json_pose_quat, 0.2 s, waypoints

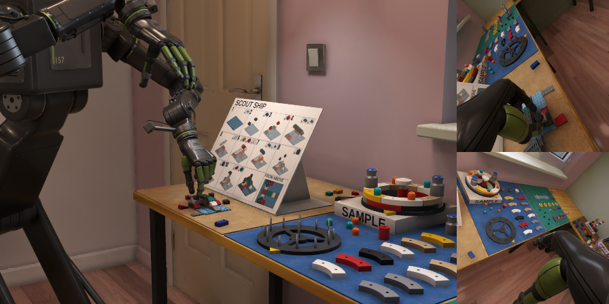R 492 -166 347, 0 0 -100, 100 0 0, 96, tips 15 -12 123, 21 106 124, 4 106 125, -13 107 122, -28 104 102. L 426 80 48, 0 1 -100, -88 47 0, 11, tips 14 -29 125, 15 -64 125, 7 -45 65, -10 -41 57, -22 -41 51. Base. Camera 1139 -1252 416, -41 89 -17, 91 42 -1
{"right": {"position": [0.492, -0.166, 0.347], "rotation": [0.001, -0.707, -0.707, 0.000], "gripper": 0.096, "thumb": [0.015, -0.012, 0.123], "index": [0.021, 0.106, 0.124], "middle": [0.004, 0.106, 0.125], "ring": [-0.013, 0.107, 0.122], "little": [-0.028, 0.104, 0.102]}, "left": {"position": [0.426, 0.080, 0.048], "rotation": [0.003, -0.513, 0.858, 0.002], "gripper": 0.011, "thumb": [0.014, -0.029, 0.125], "index": [0.015, -0.064, 0.125], "middle": [0.007, -0.045, 0.065], "ring": [-0.010, -0.041, 0.057], "little": [-0.022, -0.041, 0.051]}, "base": [0.000, 0.000, 0.000]}

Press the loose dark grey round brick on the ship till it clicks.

{"left": {"position": [0.415, 0.087, 0.051], "rotation": [0.004, -0.510, 0.860, -0.001], "thumb": [0.014, -0.028, 0.125], "middle": [0.006, -0.043, 0.073], "ring": [-0.010, -0.040, 0.062], "little": [-0.021, -0.040, 0.054]}}
